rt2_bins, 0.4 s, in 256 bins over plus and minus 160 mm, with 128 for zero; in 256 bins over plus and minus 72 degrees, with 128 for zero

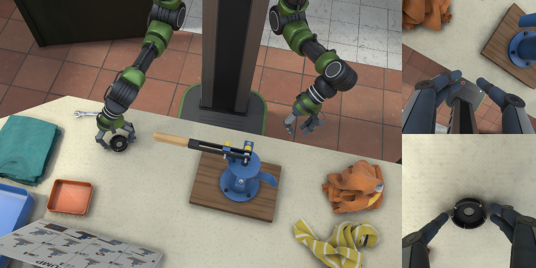R 479 -329 21, 15 9 -98, -52 85 0, 76, tips 0 -47 146, 12 46 147, -12 46 147. L 389 277 151, 21 -1 -98, 41 -91 10, 26, tips 0 22 145, 12 -21 147, -12 -21 146. Camera 1038 64 1277, -45 -8 -89, -18 98 1

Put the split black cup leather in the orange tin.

0 128 128 128 128 128 128 145 128 137 128 128 119 127 128 119 128 128 128 128 128 128 128 201 128 128 128 128 128 128 128 128 128
